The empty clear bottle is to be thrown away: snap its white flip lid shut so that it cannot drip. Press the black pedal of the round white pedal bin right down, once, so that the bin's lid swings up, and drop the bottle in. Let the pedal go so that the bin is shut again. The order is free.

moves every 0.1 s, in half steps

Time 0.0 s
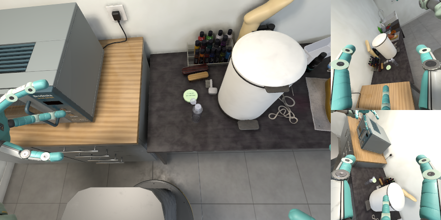C566 R548565258431530566562476575142t500418647i571541647m429541647e589617213 L431586285590533528527508404142t500582647i571459647m429459647e334619282

R497498497 L497498497
E490492
E466473
E436449
E416433
E417434
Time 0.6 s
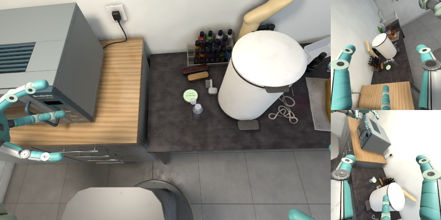C566 R548565257431530566562476575142t500418647i571541647m429541647e589617213 L431586285590534528527508404142t500582647i571459647m429459647e334619282

E441452
hold
hold
hold
hold
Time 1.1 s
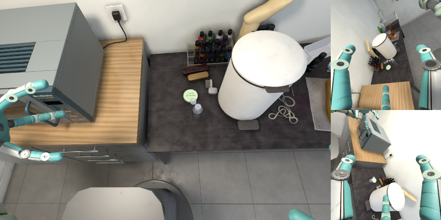C566 R548565258431530566562476575142t500418647i571541647m429541647e589617213 L431586285590534528527508404142t500582647i571459647m429459647e334619282

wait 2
R492504506499500498500t500503500i497499500m503499500
R486512518498500497500t500512500i490494500m510494500
R473528541492498493500i490494500m510494500
R462542559488498491500t500510500i491495500m509495500
R454558578484498489500t500507499i497498499m503498499
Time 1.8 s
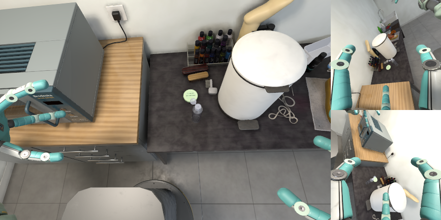C566 R544569263432534564560477576123t500430647i560535647m440535647e589618214 L431586285590534528527508404142t500582647i571459647m429459647e334619282

R448568587484498489500t500505500i497498500m503498500
R446578591483500491500t500500501i496498501m504498501
R448584590484502492500t500509502i479488501m521488501
R450588586485504494500t500501500i499499500m501499500
R452592582488506494500t500514500i482489499m518489499
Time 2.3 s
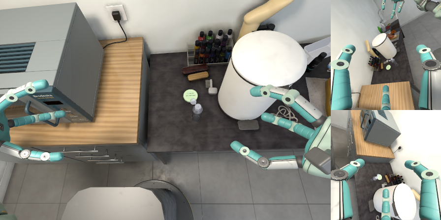C566 R534587283435547559559482579097t500439648i547527648m453527648e589620217 L431586285590534528527508404142t500582647i571459647m429459647e334619282

R455598577490508497500t500496499i509505499m491505499
R459604574492510499500t500496499
R462608569494512502500i512507499m488507499
R467612565497514502500
R471616557499516506500
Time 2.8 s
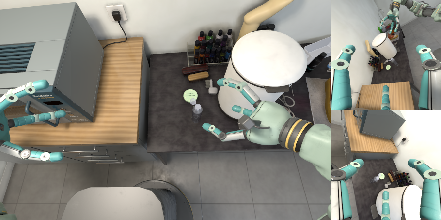C566 R525610300439551561565487575112t500436647i555532647m445532647e588633226 L431586285590534528527508404142t500582647i571459647m429459647e334619282

R476620551500518507500
R478622544502520509500
R481626542504522509500
R485628537507524512500e450636480
R489632531510526513500e435646467
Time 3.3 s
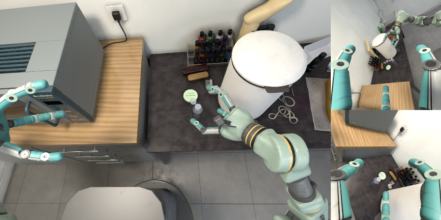C566 R521638311446546570576491565114t500435647i556532647m444532647e581658226 L431586285590534528527508404142t500582647i571459647m429459647e334618282

R494632525512526516500e420650451
R496634521514528515500e406648436
R499634516517528515500e389644424
R501636512519528515500
R504636509522528516500
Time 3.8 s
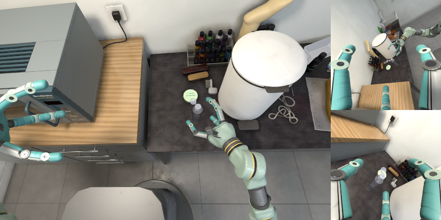C566 R521667316457531585588494547114t500435647i556532647m444532647e560690212 L431586285590534528527508404142t500582647i571459647m429459647e334619282

R506638508522530516500
R509636508524530515500e351582423
R509634508525528513500e367558438
R508624511524524512500
R508610511520522510500
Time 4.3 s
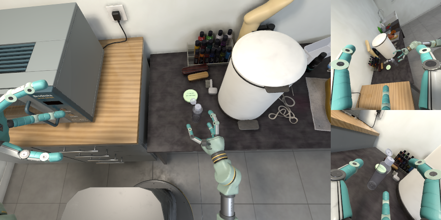C566 R522696319472511595596498528114t500435647i556532647m444532647e531707195 L431586285590534528527508404142t500582647i571459647m429459647e334619282

R508582511515516506500
R506556508508512504500
R504528505
hold
hold
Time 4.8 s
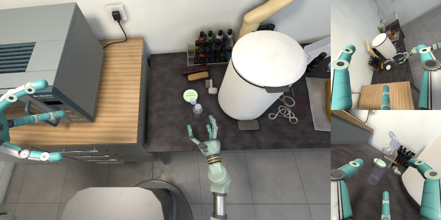C566 R524708321480504598598500520114t500435647i556532647m444532647e527708193 L431586285590534528527508404142t500582647i571459647m429459647e334619282

hold
hold
hold
R500494497
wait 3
R499500506t500506500i497498500m503498500
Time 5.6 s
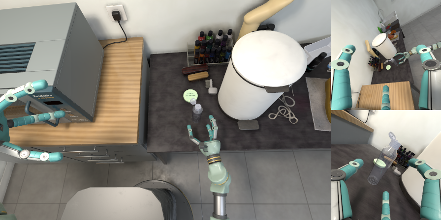C566 R524708321480504598598500520114t500435647i556532647m444532647e527708193 L431586285590534528527508404142t500582647i571459647m429459647e334619282

R498502517i496498500m504498500
R493508540502500499500i496498500m504498500
R489512561i496498500m504498500
R483516581i496498500m504498500
R479514589t500501500i496498500m504498500
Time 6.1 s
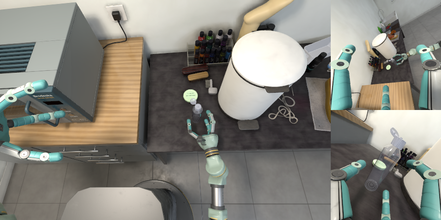C566 R522710330480503598598499520102t500441647i551529647m449529647e526709203 L431586285590534528527508404142t500582647i571459647m429459647e334619282

R479512589t500502500i496498500m504498500e477508593
R482510582t500503500i496498500m504498500
R486506561t500503500i496498500m504498500
R490502540t500503500i496497500m504497500
R496500518t500503500i496497500m504497500
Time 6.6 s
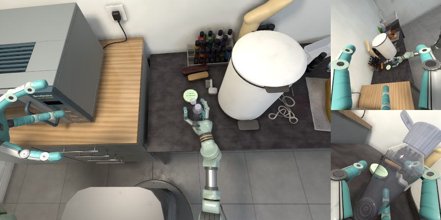C566 R518712346480503598598499520091t500445647i546527647m454527647e523710219 L431586285590534528527508404142t500582647i571459647m429459647e334618282

Rt500503500i496497500m504497500
Rt500503500i496498500m504498500
Rt500504500i496498500m504498500
Rt500505500i496498500m504498500
Rt500505500i496498500m504498500
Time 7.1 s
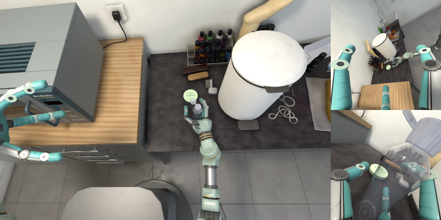C566 R518713347480503598598499520079t500450647i540523647m460523647e523710220 L431586285590534528527508404142t500582647i571459647m429459647e334618282

hold
Rt500514501i493496502m507496502
Rt500507503
Rt500507504i494496502m506496502
Rt500508502i492495500m508495500
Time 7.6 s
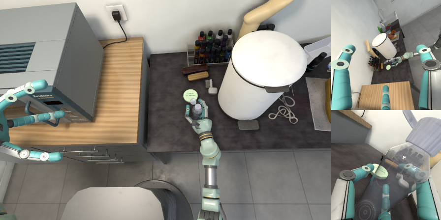C566 R518713347480503598598499520061t500461649i533519649m467519649e523710220 L431586285590534528527508404142t500582647i571459647m429459647e334619282

Rt500512501i491495500m509495500
Rt500514499i491495499m509495499
Rt500514498i491495499m509495499
Rt500515497i491495498m509495498
Rt500514497i491495498m509495498
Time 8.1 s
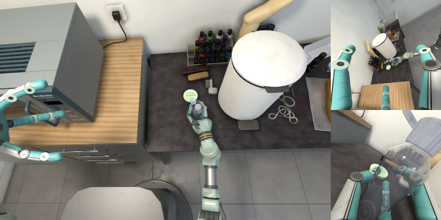C566 R518713347480503598598499520030t500480649i521512648m479512648e523710220 L431586285590534528527508404142t500582647i571459647m429459647e334619282

Rt500514497i491495498m509495498
Rt500511497i491495498m509495498
Ri491495498m509495498
Rt500508497i491495497m509495497
Rt500509496i492495497m509495497
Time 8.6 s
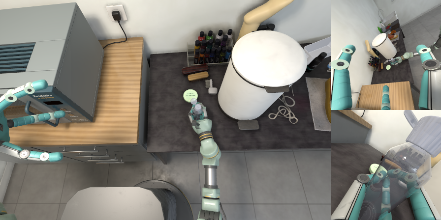C566 R518713347480503598598499520002t500494645i509506645m491506645e523710220 L431586285590534528527508404142t500582647i571459647m429459647e334619282

R500494497t500509496i492494496m509494496 L504502499
R498488494500498500500t500509496i492493496m508493496 L508510501499500498500
R492478486500494500500m509491494 L520530507498500497500
R486470475501488502500m509490493 L535552513495500494500
R477464463501484502500t500509495m509489492 L551576521494500492500
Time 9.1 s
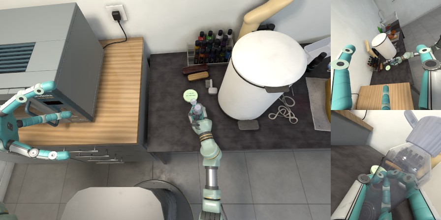C566 R517710346477503597597499523000t500495646i507505645m493505645e524710218 L433590287591532527527506404142t500582647i571459647m429459647e335623283

R467466450501480502500 L561592527493500490500
R458472439500480500500 L569602531493500490500
R456482433500482500500e511498449 L570606532491500492500
R454494430 L573606533490500493500
R455506431 L572604535488500494500e556606500
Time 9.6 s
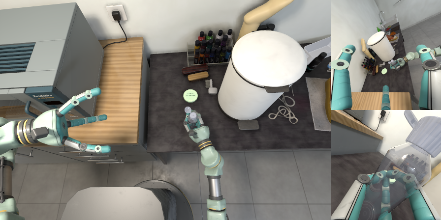C566 R508705333465503594594500535000t500494646i507505645m493504644e528709208 L448612294593528525527498404142t500582647i571459647m429459647e344644285

R457516437500502500500 L575602539486498495500
R462524446500504500500e472504446 L576600540485498497500
R473528461500506500500e487498460 L577598542484496499500
R481528472e502494473 L578596543482496503500
R491522484500504500500e509496488 L579594548481494505500
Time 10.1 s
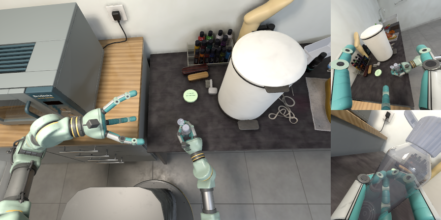C566 R501711322467504594594500533000t500494646i507505645m493504644e523709196 L464634303593529523528487405142t500582647i571459647m429459647e357662284

R497514492 L582590551479492509500
L583584553475490514500
L584578554473488518500
L581568554473486523500
L578560553472484526500
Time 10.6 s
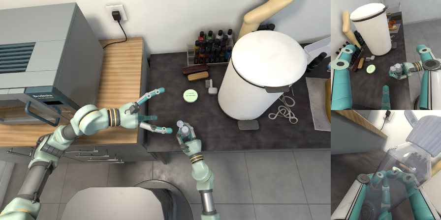C566 R501713322468504595595500532000t500494646i507505645m493504644e524709196 L482653315588542523536472411142t500582647i571459647m429459647e374666288

L572550548472482529500
L567542545473480531500
L561540534474480532500
L555538526477482530500e589452518
L547540515481486525500
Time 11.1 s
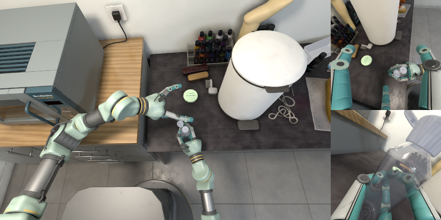C566 R501713322468504595595500532000t500494646i507505645m493504644e524709196 L497665325572565523555466424142t500582647i571459647m429459647e393655294

L536538505486488518500
L524532499492492513500
L514520495
L505510496
L500502497
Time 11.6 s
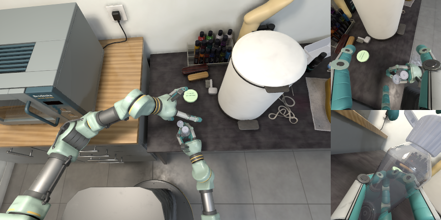C566 R501713322468504595595500532000t500494646i507505645m493504644e524709196 L502671325565573522562466429142t500582647i571459647m429459647e401653294

hold
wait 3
L498494497
L496494495
hold
hold
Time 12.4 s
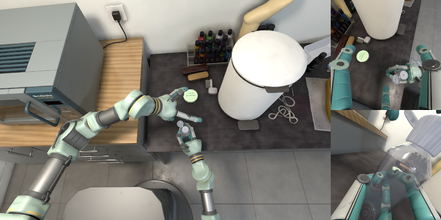C566 R501713322468504595595500532000t500494646i507505645m493504644e524709196 L502671325565573522562466429142t500582647i571459647m429459647e401653294

hold
L502500499
L508506497
L516510495
L521512491
L522500489
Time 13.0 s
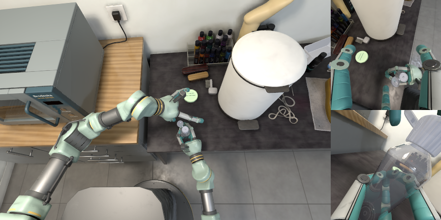C566 R501713322468504595595500532000t500494646i507505645m493504644e524709196 L505673325565573522562466429142t500582647i571459647m429459647e403654294

L519488483
L515476481e512472509
L516470478
L516470478
L519474475
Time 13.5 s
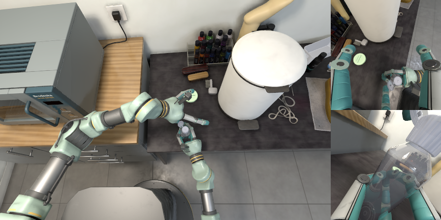C566 R501713322468504595595500532000t500494646i507505645m493504644e524709196 L509669321565573522562467429142t500582647i571459647m429459647e406649295

L521480474e517478502
L522484473e514472505
L523490470
L521496469
L517502472
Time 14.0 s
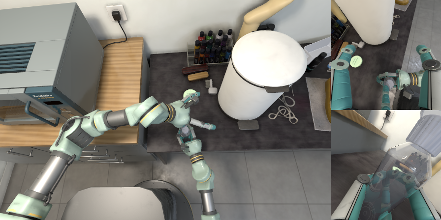C566 R501713322468504595595500532000t500494646i507505645m493504644e524709196 L514667316565573522562467429142t500582647i571459647m429459647e409645296

L513506478e509496498
L506512485e503496500
L503514490e498496501
L498516494e496502501
L498516497
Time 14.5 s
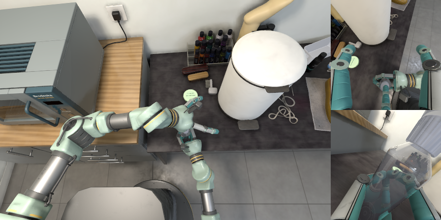C566 R501713322468504595595500532000t500494646i507505645m493504644e524709196 L516669313565573522562467429142t500582647i571459647m430459647e410644296

L499518498
L500522500
L500522500m497498499
Lm495497498
L500518500m493496497
